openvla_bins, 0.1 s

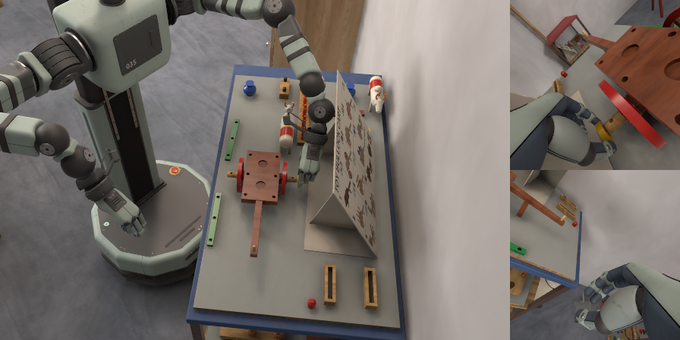R -279 133 1150, 5 67 75, 80 42 -43, 18, tips 13 24 105, 19 55 106, 5 54 106, -9 33 55. L 127 24 1396, -16 60 78, 9 -78 62, 14, tips 13 -22 105, 13 -60 105, 6 -37 61, -8 -34 53. Base. Camera 1171, 2 -62 -78

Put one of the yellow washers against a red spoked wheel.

128 128 128 128 128 128 57 128 128 128 128 128 128 128 128 128 128 128 128 127 128 127 128 125 130 0 128 128 128 128 128 128 128 128 128 128 128 128 128 128 128
